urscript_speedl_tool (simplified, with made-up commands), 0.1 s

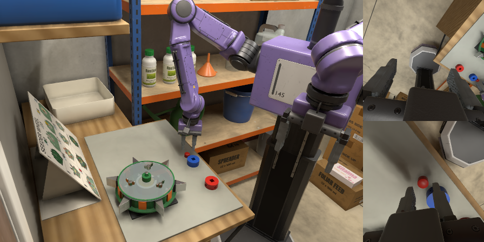R 77 706 958, 1 100 0, 100 -1 -3, 33. L 283 348 467, 0 100 0, -79 0 61, 94. Base. Camera 770, 4 52 85, 100 -7 0

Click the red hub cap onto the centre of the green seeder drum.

right: speedl(in_tool([0.001, -0.007, 0.043, 0.00, 0.00, 0.00]), a=5)
right: rq_move(164)
left: speedl(in_tool([0.000, 0.000, 0.000, 0.00, 0.00, 0.00]), a=5)
left: rq_move(0)
set_base([0.000, 0.000, 0.00])
